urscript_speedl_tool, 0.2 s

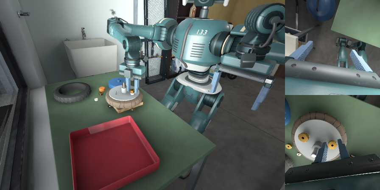R -38 324 588, 0 100 1, 89 1 -45, 31. L 284 216 365, 2 100 0, -64 1 77, 110. Base. Camera 412, 2 52 86, 100 -3 0

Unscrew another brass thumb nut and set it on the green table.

speedl(in_tool([0.000, 0.000, 0.000, 0.01, 0.00, 2.09]), a=5) # right
rq_move(185) # right
speedl(in_tool([0.000, 0.000, 0.000, 0.00, 0.00, 0.00]), a=5) # left
rq_move(0) # left
set_base([0.000, 0.000, 0.00])
